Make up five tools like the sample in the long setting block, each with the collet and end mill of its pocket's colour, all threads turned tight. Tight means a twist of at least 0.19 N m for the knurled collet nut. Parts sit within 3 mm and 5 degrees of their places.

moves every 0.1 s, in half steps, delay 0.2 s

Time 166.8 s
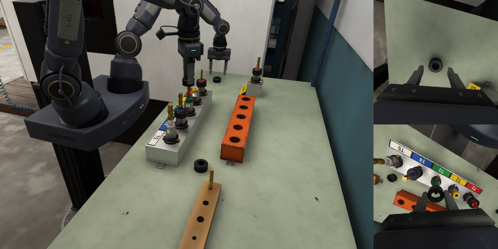C532 R501585452500600499475501597041e436496417 L539620564499600500598501482061e481509557

R498542498e519506510
R498548498e521506512
R498548500
R498544498
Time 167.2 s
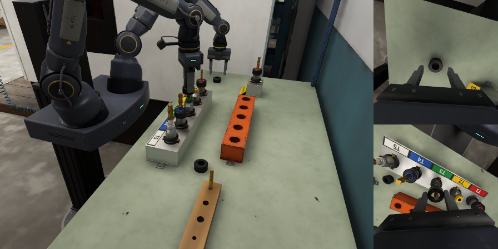C532 R501593451500600499475501597041e440497419 L539620564499600500598501482061e482509557

R498536498
R498524498
R496514499
R495510497
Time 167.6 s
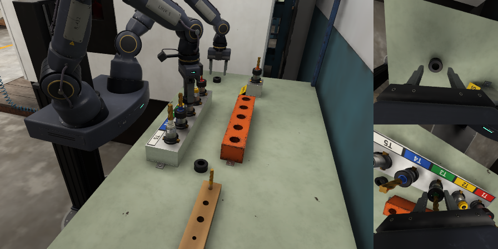C532 R501601452501600499475501597041e444499420 L539620564499600500598501482061e482509557

hold
hold
R497506496500550502500
R498504498500598502500
R498502498500622500500e492492540
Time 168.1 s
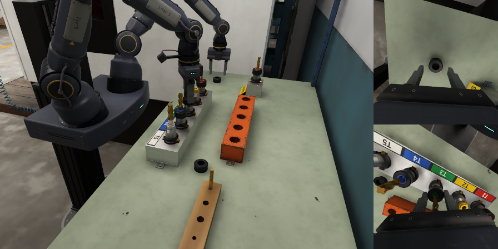C532 R501601452501600499478501597041e444499420 L539620564499600500598501482061e482509557

R498502498500624498500
R498502498500626498500
R497502496500624498500
R497502496502626498500e491496545
